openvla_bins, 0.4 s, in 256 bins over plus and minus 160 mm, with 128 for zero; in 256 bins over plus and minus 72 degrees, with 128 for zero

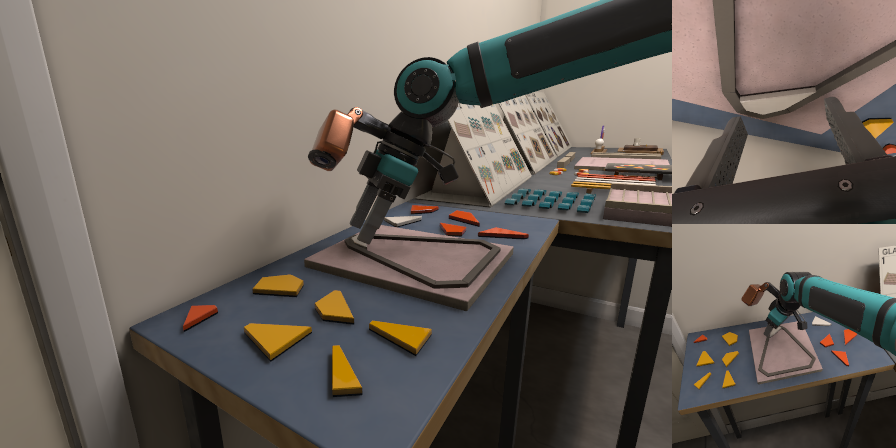R 41 5 612, -42 88 22, 11 29 -95, 70. Camera 229, -4 -96 -29

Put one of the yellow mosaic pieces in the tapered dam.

135 141 78 128 140 128 161
